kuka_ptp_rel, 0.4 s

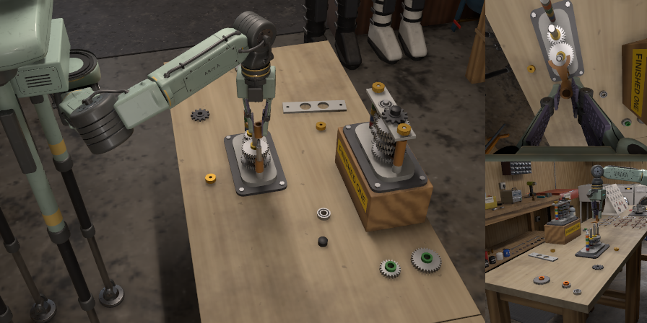R joints 81 114 -74 102 117 -99 132, 640 -186 192, 1 0 -100, 96 -26 1, 18. Torso joints 607. Base. Camera 438 -1233 1054, 11 73 -68, 98 -19 -4

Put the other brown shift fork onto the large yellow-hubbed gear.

PTP_REL {A1 0.38, A2 -2.02, A3 -1.79, A4 2.67, A5 -2.12, A6 2.07, A7 1.55}
GRIP(8.5)
